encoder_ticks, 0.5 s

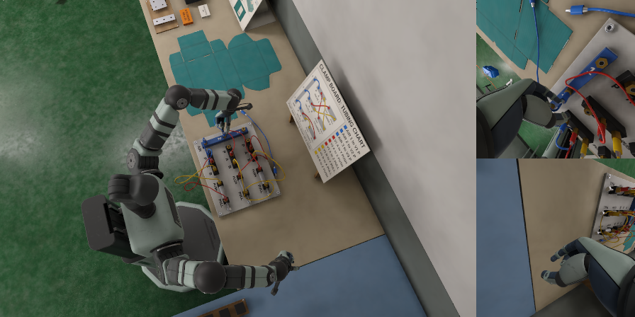R joints 156 16 -18 115 -13 -19 -141, 496 -344 940, 64 -38 -67, -18 78 -60, 13, tips 13 22 105, 13 58 106, 5 36 62, -8 34 56. L joints 135 24 9 88 51 -66 46, 429 304 905, -28 -70 -66, 34 -72 61, 13, tips 13 -21 105, 13 -57 105, 5 -37 62, -8 -34 55. Torso joints 658. Base. Camera 316 -376 2408, 8 33 -94, 94 -33 -4
3824,2231,1838,3355,1902,1834,442,13,13,22,105,13,58,106,5,36,62,-8,34,56,3579,2322,2154,3048,2625,1301,2570,13,13,-21,105,13,-57,105,5,-37,62,-8,-34,55,658,0,0,2048

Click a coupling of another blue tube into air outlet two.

3821,2231,1840,3351,1902,1832,444,13,13,22,104,12,58,106,5,36,62,-8,34,56,3559,2334,2156,3045,2615,1320,2572,13,13,-22,105,13,-59,105,5,-37,62,-8,-34,55,658,0,0,2048
